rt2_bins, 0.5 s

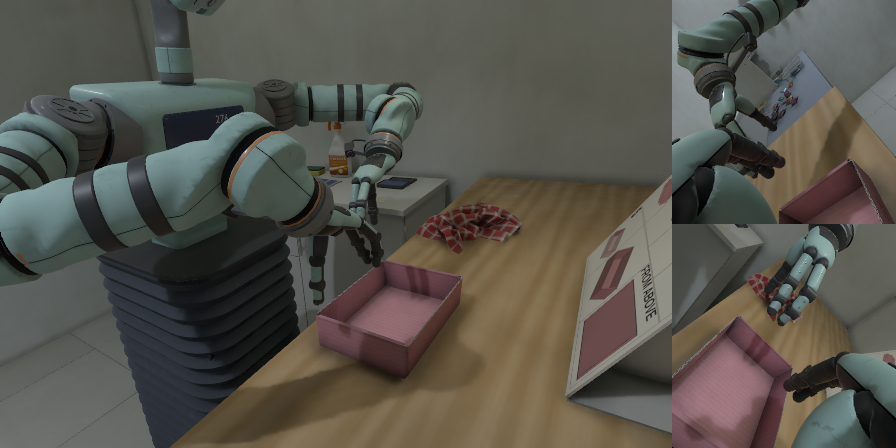R 500 -139 148, 3 11 -99, 16 98 11, 81, tips 13 -10 103, 18 89 104, 4 89 106. L 443 12 160, 6 -24 -97, -21 95 -25, 81, tips 12 11 103, 18 -88 105, 3 -90 105. Base. Camera 746 -498 376, -54 77 -34, 83 55 -8

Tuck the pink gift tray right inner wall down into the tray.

0 74 102 161 149 126 67 0 128 128 128 128 128 128 128 128 128 107 203 152 129 127 178 0 128 128 128 128 128 128 128 128 128 128 128 128
